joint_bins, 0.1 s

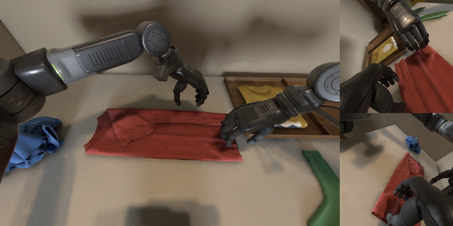R joints 107 70 -85 120 120 -67 -43, 403 -177 859, 0 0 -100, 0 100 0, 45, tips 15 17 124, 21 77 125, 4 77 125, -13 77 121, -28 79 109. L joints 109 17 -87 81 110 -62 -26, 538 -44 876, 0 -1 -100, -5 100 -1, 49, tips 15 -15 124, 21 -79 125, 4 -79 126, -13 -79 122, -28 -81 109. Torso joints 140. Base. Head 0 36. Camera 200 26 1211, 65 -2 -76, 0 -100 2

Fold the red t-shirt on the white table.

127 128 128 128 127 129 128 124 128 128 128 128 128 128 128 128 128 128 128 128 128 128 128 126 119 129 119 128 127 125 132 128 128 128 128 128 128 128 128 128 128 128 128 128 128 128 128 128 128 128 128 128
